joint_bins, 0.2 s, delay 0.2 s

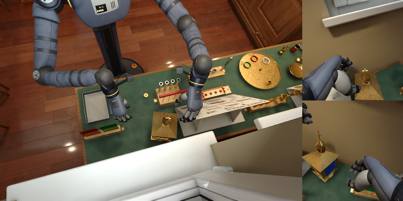R joints 54 33 -54 103 31 -82 81, 613 -111 265, 12 33 -94, 93 -36 0, 20, tips 15 29 125, 21 64 125, 4 64 125, -12 65 122, -27 67 110. L joints 68 19 -42 63 62 -65 20, 731 79 356, -1 -44 -90, -97 24 -10, 56, tips 15 -11 124, 21 -82 125, 4 -82 125, -12 -83 122, -27 -85 109. Torso joints 809. Camera 858 -156 1074, -29 19 -94, 45 89 4

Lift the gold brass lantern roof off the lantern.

128 128 128 128 128 128 128 53 128 128 128 128 128 128 128 128 128 128 128 128 128 128 128 122 123 126 124 124 136 127 149 128 128 128 128 128 128 128 128 128 128 128 128 128 128 128 128
